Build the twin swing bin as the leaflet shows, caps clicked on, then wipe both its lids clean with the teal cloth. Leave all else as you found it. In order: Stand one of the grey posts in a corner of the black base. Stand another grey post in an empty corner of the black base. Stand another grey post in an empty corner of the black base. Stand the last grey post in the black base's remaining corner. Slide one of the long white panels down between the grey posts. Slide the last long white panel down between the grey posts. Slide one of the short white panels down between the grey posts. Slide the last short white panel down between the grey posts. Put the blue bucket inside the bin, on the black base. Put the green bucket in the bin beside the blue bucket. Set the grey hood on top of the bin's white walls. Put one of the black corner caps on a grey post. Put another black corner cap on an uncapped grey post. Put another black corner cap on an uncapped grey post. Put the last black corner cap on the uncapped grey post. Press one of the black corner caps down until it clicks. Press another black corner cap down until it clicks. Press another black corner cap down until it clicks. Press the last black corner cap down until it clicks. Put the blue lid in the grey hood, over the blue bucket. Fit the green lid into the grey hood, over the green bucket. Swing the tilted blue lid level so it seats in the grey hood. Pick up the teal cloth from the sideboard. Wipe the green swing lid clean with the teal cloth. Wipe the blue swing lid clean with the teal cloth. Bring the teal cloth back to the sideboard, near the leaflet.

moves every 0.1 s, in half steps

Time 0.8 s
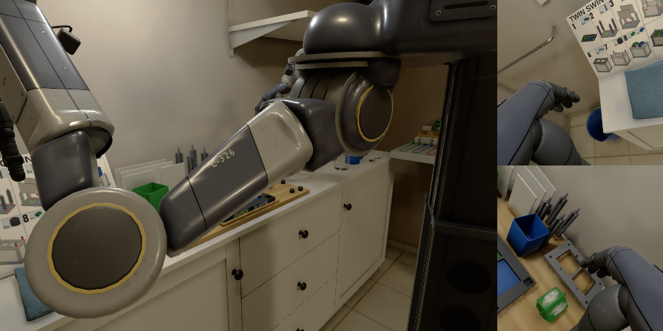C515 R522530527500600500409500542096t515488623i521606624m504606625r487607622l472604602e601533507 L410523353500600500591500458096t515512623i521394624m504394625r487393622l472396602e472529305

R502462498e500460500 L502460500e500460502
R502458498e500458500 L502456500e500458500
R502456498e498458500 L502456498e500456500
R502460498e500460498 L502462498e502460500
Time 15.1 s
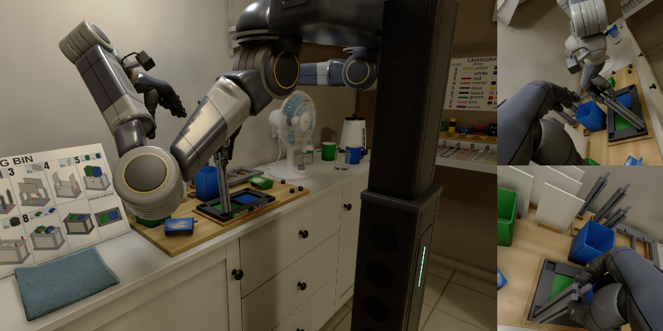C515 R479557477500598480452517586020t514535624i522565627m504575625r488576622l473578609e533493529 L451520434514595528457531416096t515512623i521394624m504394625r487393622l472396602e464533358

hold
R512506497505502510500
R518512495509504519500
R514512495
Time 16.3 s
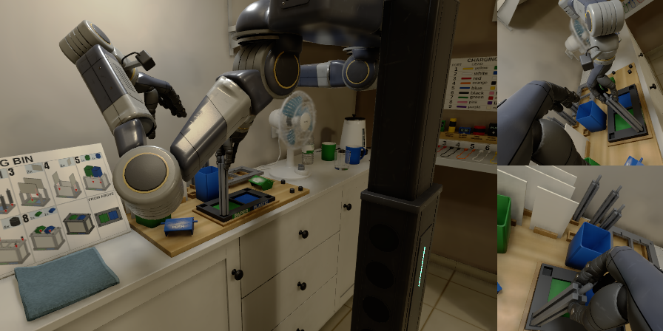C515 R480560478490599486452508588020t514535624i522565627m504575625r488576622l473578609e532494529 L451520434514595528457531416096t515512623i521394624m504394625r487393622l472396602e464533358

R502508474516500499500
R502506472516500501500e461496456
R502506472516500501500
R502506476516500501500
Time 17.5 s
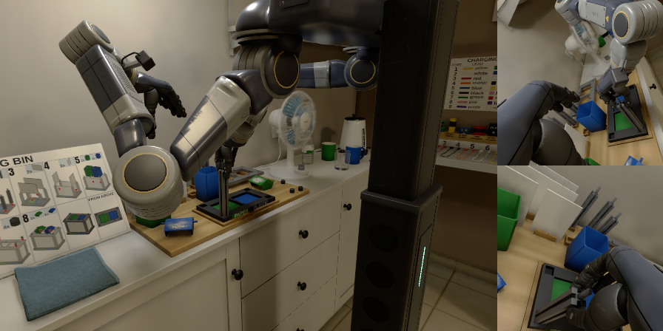C515 R480563470490599504453492588024t513528625i522560626m504575625r488576622l473578609e521495515 L451520434514595528457531416096t515512623i521394624m504394625r487393622l472396602e464533358

Rt501504499i500507501m500503500r500503500l500503500
R502496500t501501499i500507500m500504500r500504500l500504500
R502480500t501498500i500505500m500505500r500505500l500504500
R502458502t501487500i500514498m500509500r500509500l500507500
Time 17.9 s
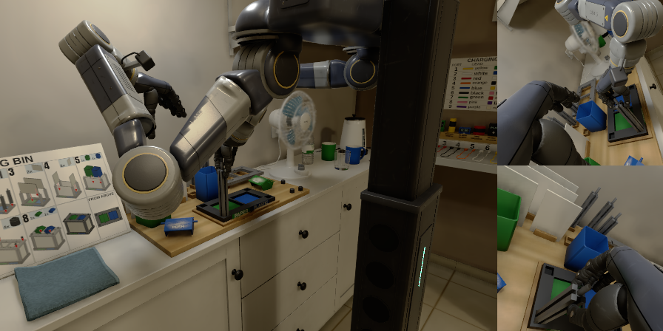C515 R480562470490599504453492588027t514531624i522569627m504579625r488580622l473582609e521494515 L451520434514595528457531416096t515512623i521394624m504394625r487393622l472396602e464533358

R501430508i499509498m500505500r500505500l500504500e507440508
R497410516i499505499m500501500r500501500e513418511
R494404526500498498500t500496500i499499500m500496500r500495500l500499500e526436528
R491408539498498496500m500494500r500494500l499499500
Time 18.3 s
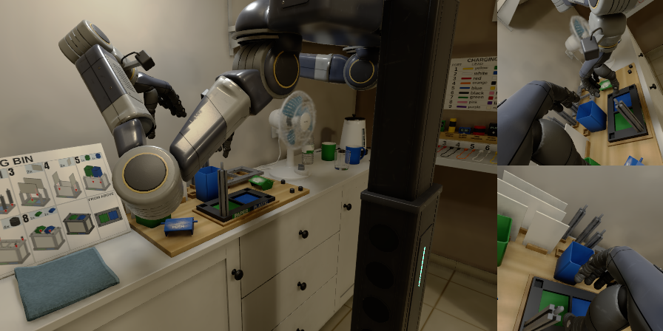C515 R479544473491599504452492587045t515519624i521577626m504583625r488583622l473586610e524481519 L451520434514595528457531416096t515512623i521394624m504394625r487393622l472396602e464532358

R489410545498498496500m500493500r500493500l500495500
R487408545500498498500m500494500r500495500l500492500e536454528
R487408545500498498500e536452522
R487410545500496498500e537456520
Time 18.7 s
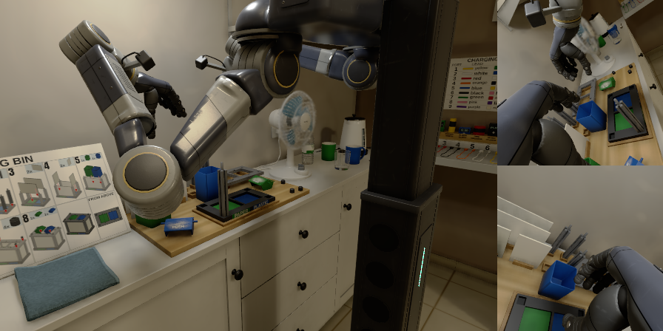C515 R476524483493600503451494587042t515519625i521576626m504576625r488577622l472579610e532471525 L451520434514595528457531416096t515512623i521394624m504394625r487393622l472396602e464532358

R485416551e537464520
R482424561500498498500e537470520
R477444576500498498500e536484524
R474468586500498498500e534498526
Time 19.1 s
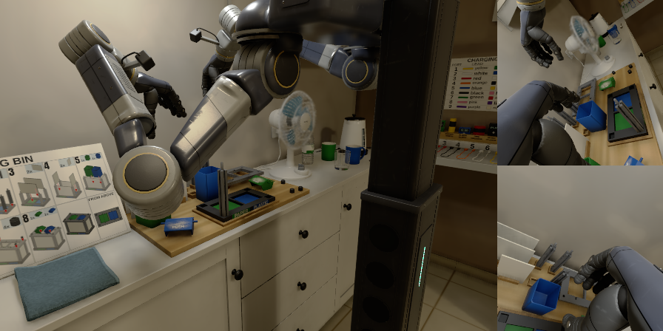C515 R471508496495600502448495586042t515519625i521576626m504575625r488576622l472578610e540465530 L451520434514595528457531416096t515512623i521394624m504394625r487393622l472396602e464532358

R472498592498498498500e530514528
R472522590498498498500e526522526
R477548580500498498500
R480570565
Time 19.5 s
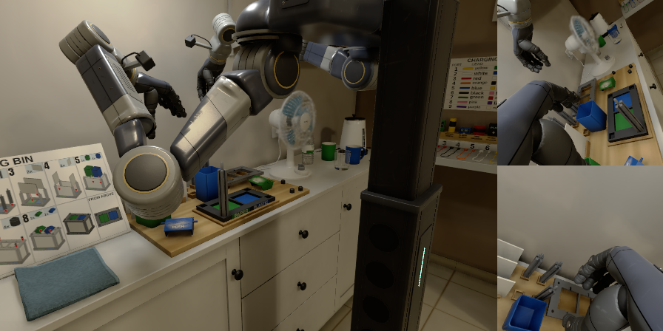C515 R464512516497600501447498585042t515519625i521576626m504575625r488576622l472578610e546469536 L451520434514595528457531416096t515512623i521394624m504394625r487393622l472396602e464533358

R483582553500498500500
R487588547500496500500e505546516
R489590545500496500500e503542512
R489588545500498498500e503544510
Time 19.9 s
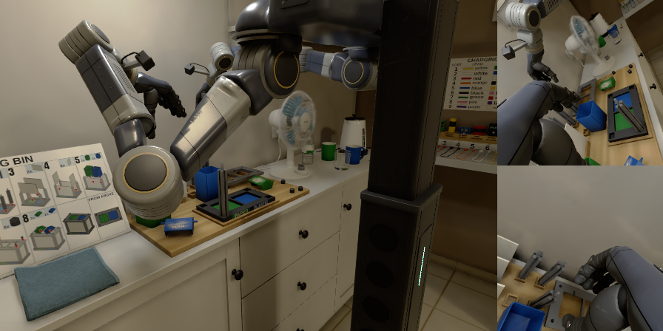C515 R460531527499600500445499583042t515519625i521576626m504575625r488576622l472578610e547479539 L451520434514595528457531416096t515512623i521394624m504394625r487393622l472396602e464532358

R489586543e498548506
R489582541500498500500e498548504
R492566529500498500500e500536502
R499546514
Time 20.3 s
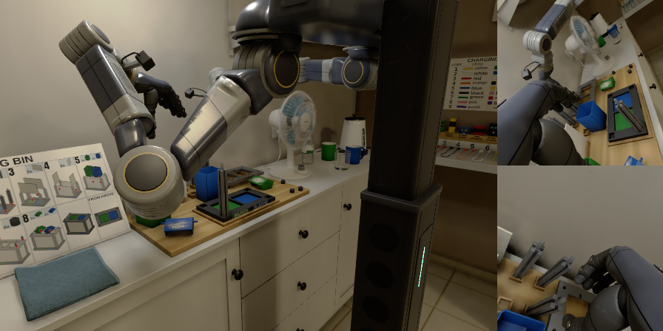C515 R457549535500600500444500583042t515519625i521576626m504575625r488576622l472578610e547489540 L451520434514595528457531416096t515512623i521394624m504394625r487393622l472396602e464533358

R502522504
hold
hold
hold
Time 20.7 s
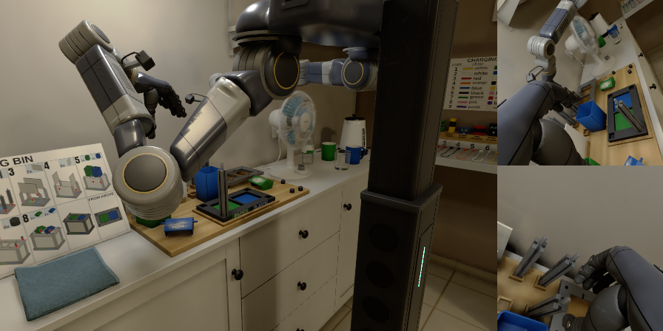C515 R457552536500600500444500583042t515519625i521576626m504575625r488576622l472578610e547490540 L451520434514595528457531416096t515512623i521394624m504394625r487393622l472396602e464533358

R502512500
R502528500
R504542500
R504548500
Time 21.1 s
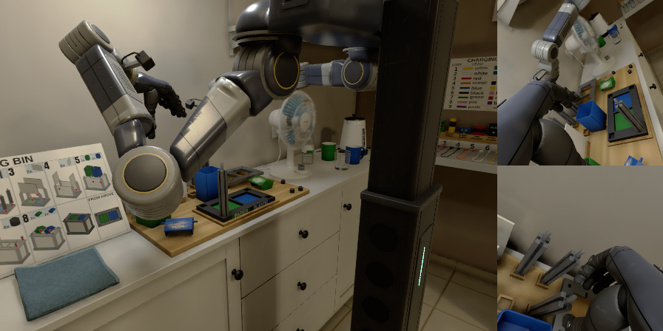C515 R457558536500600500444500583042t515519625i521576626m504575625r488576622l472578610e547494540 L451520434514595528457531416096t515512623i521394624m504394625r487393622l472396602e464533358

R502542500e492520495
R502532500e492512495
R504516500
hold
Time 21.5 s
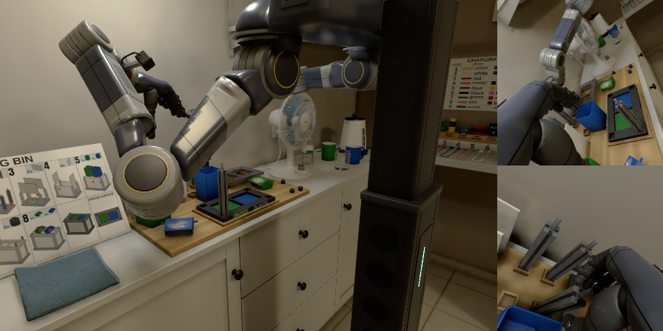C515 R457565536500600500444500583042t515519625i521576626m504575625r488576622l472578610e546497539 L451520434514595528457531416096t515512623i521394624m504394625r487393622l472396602e464533358

R504498500
hold
Rt501505500i500493500
Rt502514500i501492501
Ri501491501
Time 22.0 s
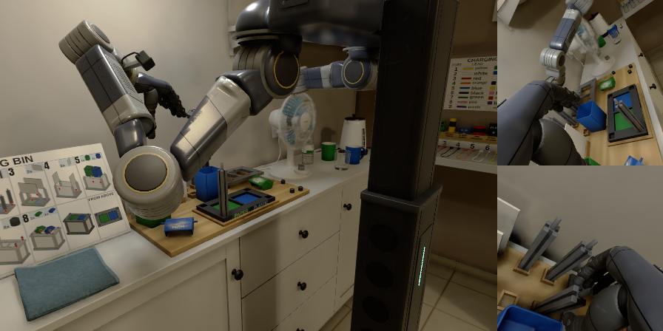C515 R457565536500600500444500583035t515523625i521571626m504575625r488576622l472578610e546497539 L451520434514595528457531416096t515512623i521394624m504394625r487393622l472396602e464533358

Ri501490499
Ri500487498
Ri499487497
Rt500503499i499487497
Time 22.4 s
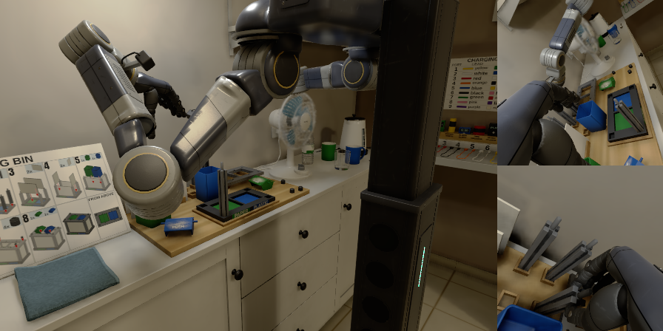C515 R457565536500600500444500583024t516529625i522562626m504575625r488576622l472578610e546497539 L451520434514595528457531416096t515512623i521394624m504394625r487393622l472396602e464533358

Rt500507498i498488496
Rt501512497
Rt502516496
Rt502519495
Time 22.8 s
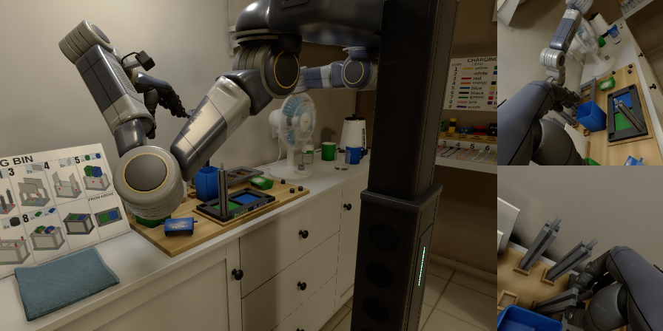C515 R457565536500600500444500583024t515529625i521560626m504575625r488576622l472578610e546497539 L451520434514595528457531416096t515512623i521394624m504394625r487393622l472396602e464533358

Rt503521494i500490497
hold
R502494500
R502478500
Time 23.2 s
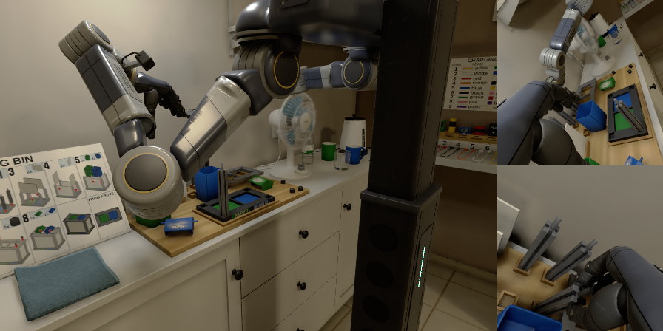C515 R457565536500600500444500583021t515533624i522563627m504575625r488576622l472578610e546497539 L451520434514595528457531416096t515512623i521394624m504394625r487393622l472396602e464533358

R504456500
R504432500
R504412500e502454502 Le498498502
R504400500e502446500
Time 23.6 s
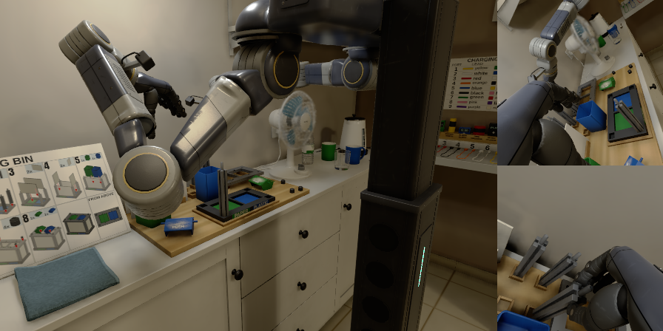C515 R457551536500600500444500583021t515533624i522563627m504575625r488576622l472578610e547490540 L451520434514595528457531416096t515512623i521394624m504394625r487393622l472396602e464533358

R504394500e502450498
R504394498e500450494
R510398497e504448494
R537418488496502500500
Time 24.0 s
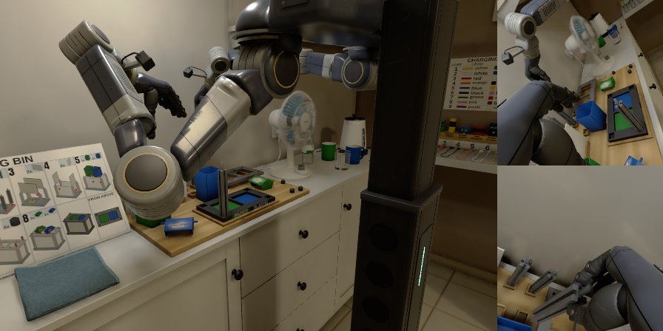C515 R458528536500600500444500583021t515533624i522563627m504575625r488576622l472578610e548478540 L451520434514595528457531416096t515512623i521394624m504394625r487393622l472396602e464533358

R571446475492504501500
R592474468492504499500
R600492465490504499500e566492524
R602500463490504499500e570494521
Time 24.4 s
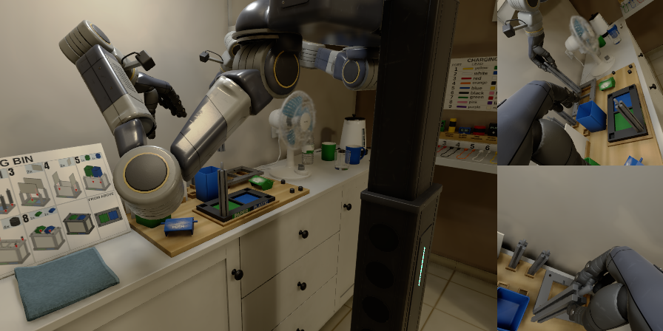C515 R475521529500600494446505584021t515534624i522563627m504575625r488576622l472578610e561474544 L451520434514595528457531416096t515512623i521394624m504394625r487393622l472396602e464533358

R602500463490504499500e571498519
R602500463488506499500e571502515
R604502463488506499500e571506511
R604502461490504499500e571516511
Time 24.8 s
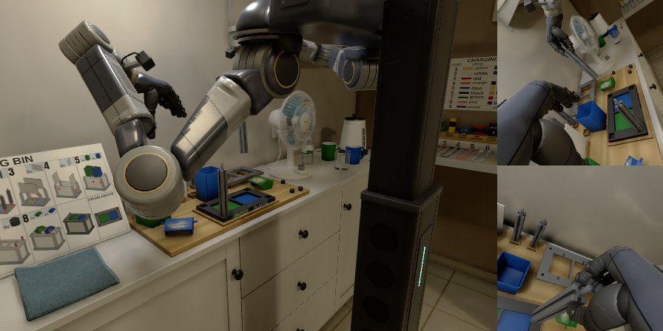C515 R497521521499599487449511586021t515534624i522563627m504575625r488576622l472578610e577474548 L451520434514595528457531416096t515512623i521394624m504394625r487393622l472396602e464533358

R600506463490504499500e565530510
R584532470490504499500e557540506
R563562478492504499500e546542505
R535586486e524546504
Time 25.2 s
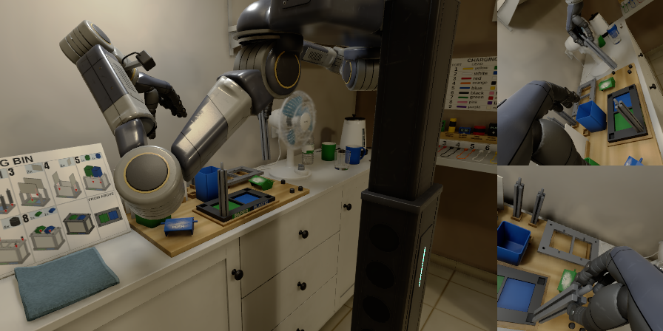C515 R515528514499598481452516586021t515534624i522563627m504575625r488576622l472578610e590482550 L451520434514595528457531416096t515512623i521394624m504394625r487393622l472396602e464533358

R512600493e508550505
R502604498e500558504
R502598500e502568500 Le498502500
R502576498
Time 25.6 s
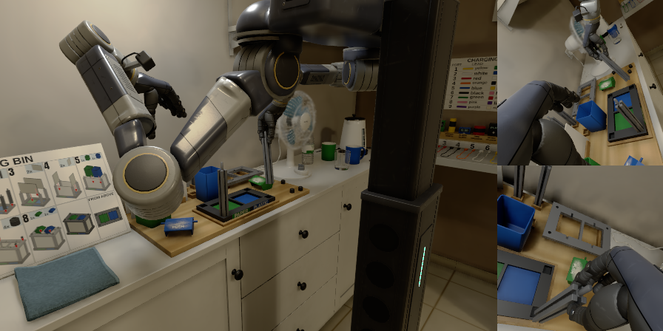C515 R516550514500598480452517586021t515534624i522563627m504575625r488576622l472578610e591495550 L451520434514595528457531416096t515512623i521394624m504394625r487393622l472396602e464533358

R504550498
R504526498
hold
hold
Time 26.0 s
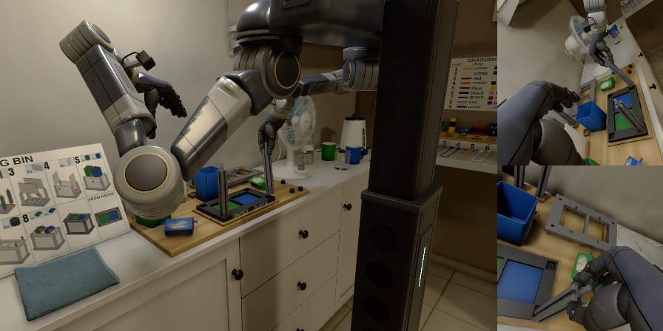C515 R516557514500598480452517586021t515534624i522563627m504575625r488576622l472578610e591499550 L451520434514595528457531416096t515512623i521394624m504394625r487393622l472396602e464533358

hold
hold
R508504499503500508500
R512510497507502516500
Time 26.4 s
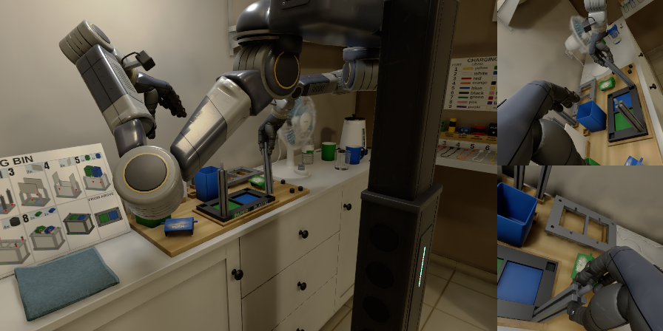C515 R516558514498598481452515586021t515534624i522563627m504575625r488576622l472578610e592500550 L451520434514595528457531416096t515512623i521394624m504394625r487393622l472396602e464533358

R510510495
R506508498
R502504504
R501502510
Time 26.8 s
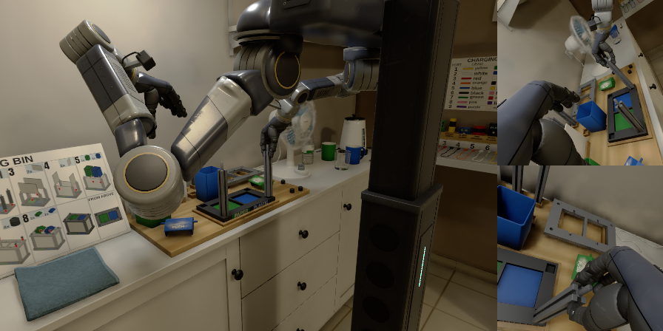C515 R517560514493598483452511587021t515534624i522563627m504575625r488576622l472578610e594502549 L451520434514595528457531416096t515512623i521394624m504394625r487393622l472396602e464533358

R501500510
R503500508
R504500502502500502500
R503502492506500502500
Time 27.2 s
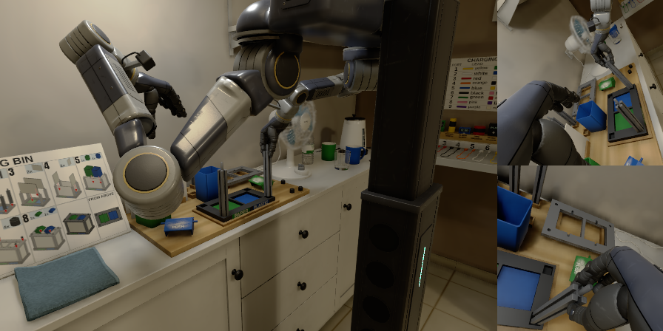C515 R517560516492598484452511587021t515534624i522564627m504575625r488576622l472578610e596502549 L451520434514595528457531416096t515512623i521394624m504394625r487393622l472396602e464533358

R503506480512500499500
R500508474516500499500e438504504
R500508472516500499500e432506500
R500508470516500501500e432512498
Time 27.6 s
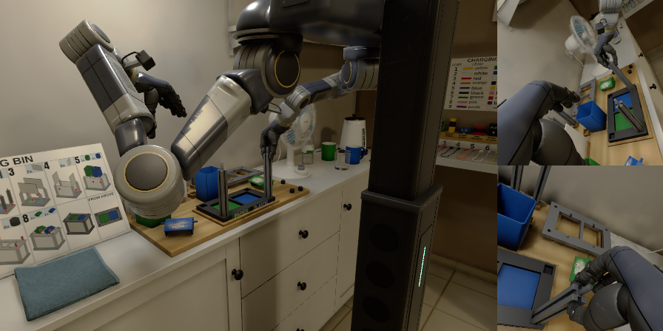C515 R517561511493600494452502588020t515534624i522564627m504575625r488576622l472578610e585503550 L451520434514595528457531416096t515512623i521394624m504394625r487393622l472396602e464532358

R502508472516500501500e433518494
R503506478512500501500e447514493
R503504488506500500500
hold
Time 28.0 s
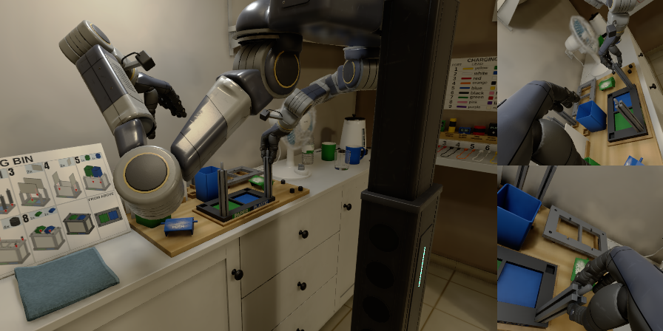C515 R517563507492600503452494588020t515534624i522564627m504575625r488576622l472578610e574506548 L451520434514595528457531416096t515512623i521394624m504394625r487393622l472396602e464533358

hold
Rt500499500i499489497
Ri500496499
Ri500501500m500501500r500501500l500501500
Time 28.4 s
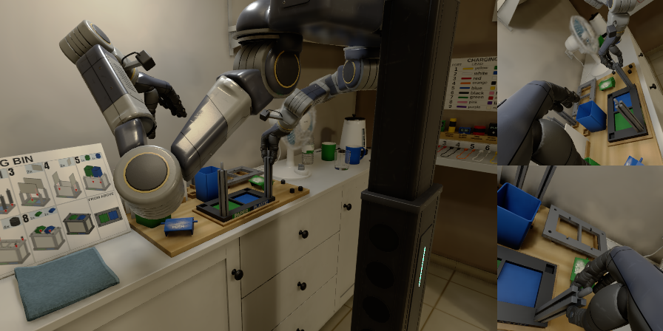C515 R517563507493600503452494588023t514530625i522562627m504575625r488576622l472578610e573506548 L451520434514595528457531416096t515512623i521394624m504394625r487393622l472396602e464533358

R502496500t501501499i500504500m500503500r500503500l500503500
R502480500t501499500i500505500m500504500r500504500l500504500
R502460500t500497500i500505500m500505500r500505500l500504500
R502434500t500488500i499513499m500508500r500508500l500507500e492452505
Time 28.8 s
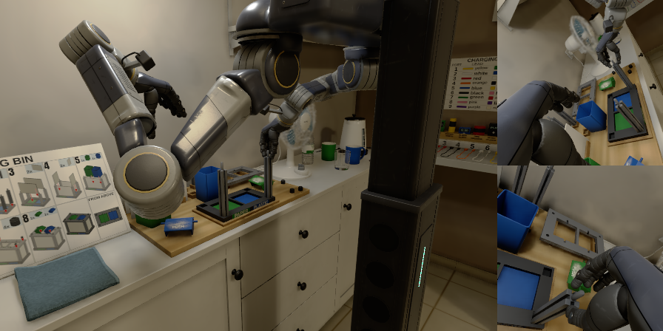C515 R517559507493600503452494588028t515530624i522567627m504579625r488580622l472582610e574504548 L451520434514595528457531416096t515512623i521394624m504394625r487393622l472396602e464533358

R498416500i499510499m500505500r500505500l501504500e487406509
R476424508500498498500i499506499m500501500r500500499l500502500e488406501
R449444517i500500499m500496500r500495500e488440497
R426470529500498498500m500494500r500494500l500497500e482476495
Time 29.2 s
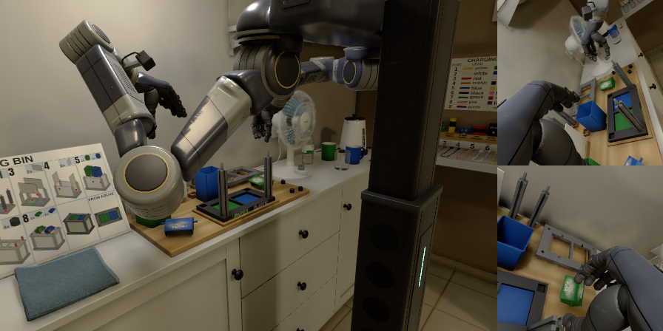C515 R509542510494600503451495587044t514519624i521576626m504581625r488582621l472586610e571487549 L451520434514595528457531416096t515512623i521394624m504394625r487393622l472396602e464533358

R414490534500498498500m500493500r500493500l500494499e472492494
R408498536498498498500l500495500e465502492
R408500536l500497500e463500490
R410502536500498500500l500498500
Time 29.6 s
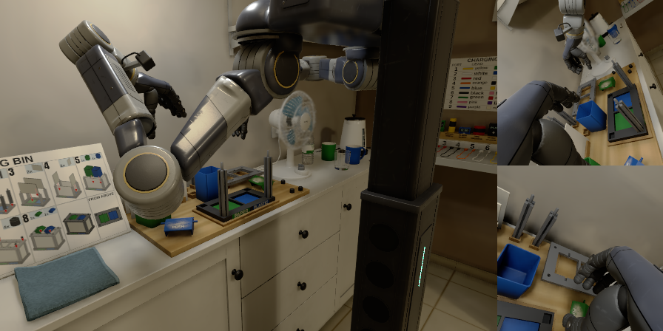C515 R489542517496600501450497587041t514519624i521575625m504576625r488576621l472580610e563486547 L451520434514595528457531416096t515512623i521394624m504394625r487393622l472396602e464533358

R408500536502496500500
R408498536500496500500
R410502536500498500500
R410502538500498500500
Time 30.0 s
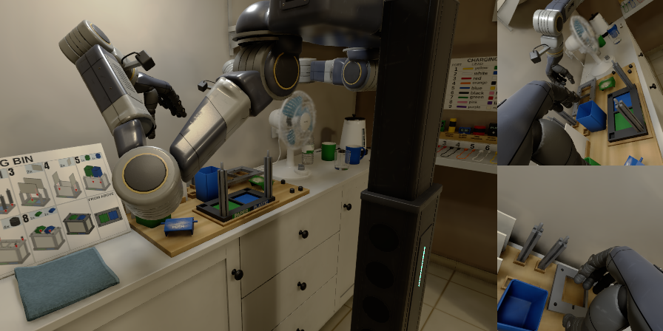C515 R471542524497600500448498585041t514519624i521575625m504575625r488576621l473578609e553488543 L451520434514595528457531416096t515512623i521394624m504394625r487393622l472396602e464533358

R408500538
R408500536502498500500
R410502536502498498500e435506458
R410502536e435502450
